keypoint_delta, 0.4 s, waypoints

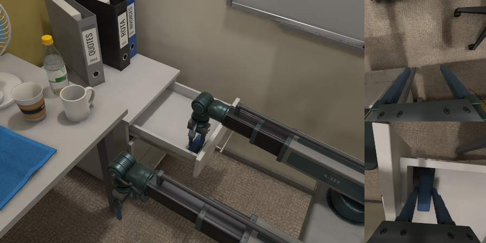R 126 962 797, -1 100 0, -87 -1 49, 35. L -119 962 509, 0 100 1, -51 1 -86, 80. Camera 1476, 5 72 69, 100 -7 0

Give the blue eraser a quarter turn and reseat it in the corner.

R494500508472500519529500480 L500500501500499498500501498
